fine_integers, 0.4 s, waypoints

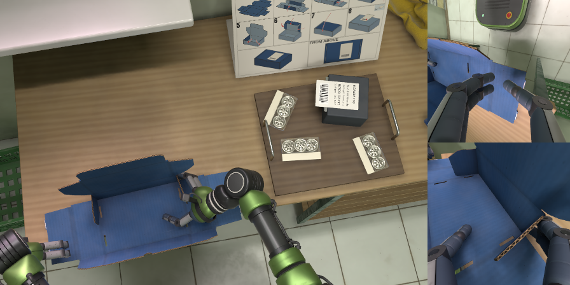R 519 75 26, 40 69 -60, 91 -39 16, 95, tips 0 -56 145, 12 56 146, -12 56 146. L 425 383 40, 4 -46 -89, -5 88 -47, 14, tips 0 16 145, 12 -15 147, -12 -15 147. Base. Camera 280 0 1354, 27 -4 -96, -17 -98 0
51913,7531,2564,-20556,-14661,-11493,9513,0,-5615,14506,1151,5625,14616,-1152,5592,14602,42523,38257,3970,-960,30233,-7456,1429,0,1624,14546,1151,-1538,14676,-1151,-1492,14692,0,0,0

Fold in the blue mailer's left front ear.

51814,7529,1835,-20700,-14854,-11666,9247,0,-5540,14627,1152,5452,14637,-1151,5344,14624,35853,35476,3272,-747,30404,-7546,1431,0,1656,14518,1151,-1490,14706,-1152,-1490,14697,-7,13,2
